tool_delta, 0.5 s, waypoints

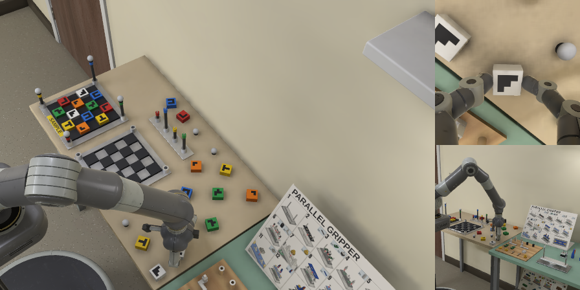R -50 1440 681, 1 100 4, 14 -4 99, 35, tips 0 -31 176, 30 117 164, 0 28 178, -30 117 164. Base. Camera 1476, 4 79 61, 100 -5 0

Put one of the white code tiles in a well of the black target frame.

R564564455500500519485t500502500i500499501m500496499r500499501 B500500500
